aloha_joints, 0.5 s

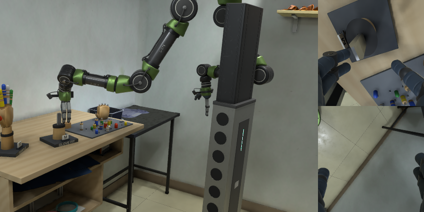R joints -1 -45 139 0 -108 36, 208 -268 134, 33 -37 -87, 76 -43 48, 126, tips 0 -75 146, 12 74 147, -12 74 147. L joints 37 21 76 36 -80 115, 552 503 115, -1 0 -100, 89 -46 -1, 62, tips 0 40 146, 12 -39 147, -12 -39 147. Torso joints 827. Base. Camera -730 1457 552, 58 -79 -22, -79 -60 7
[0.649, 0.373, 1.329, 0.620, -1.402, 2.005, 0.49, 0.000, 0.040, 0.146, 0.012, -0.039, 0.147, -0.012, -0.039, 0.147, -0.020, -0.781, 2.421, 0.004, -1.876, 0.626, 1.00, 0.000, -0.075, 0.146, 0.012, 0.074, 0.147, -0.012, 0.074, 0.147, 0.827, 0.000, 0.000, 0.000]

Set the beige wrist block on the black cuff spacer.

[0.376, 0.321, 1.386, 0.372, -1.110, 2.552, 0.49, 0.000, 0.040, 0.146, 0.012, -0.040, 0.147, -0.012, -0.039, 0.147, -0.023, -0.780, 2.420, 0.005, -1.877, 0.628, 1.00, 0.000, -0.075, 0.146, 0.012, 0.074, 0.147, -0.012, 0.074, 0.147, 0.827, 0.000, 0.000, 0.000]
